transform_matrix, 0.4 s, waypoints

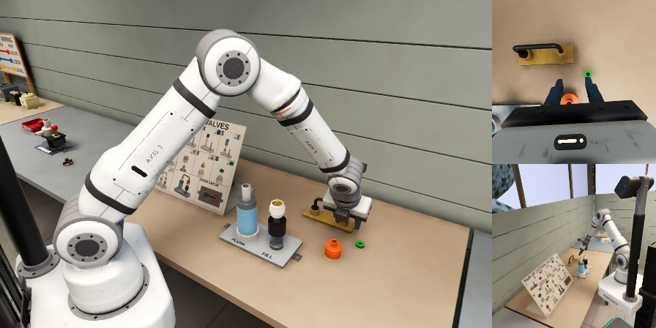R 673 -63 88, 38 23 -90, 50 -87 -1, 43. Base. Camera 97 -591 679, 40 78 -48, 88 -46 -3
matrix: 0.779 0.498 0.380 0.673 0.443 -0.867 0.227 -0.063 0.443 -0.009 -0.896 0.088; gripper: 0.043
base: 0.000 0.000 0.000

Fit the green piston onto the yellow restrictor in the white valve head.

matrix: 0.793 0.466 0.393 0.713 0.416 -0.885 0.209 -0.083 0.446 -0.002 -0.895 0.040
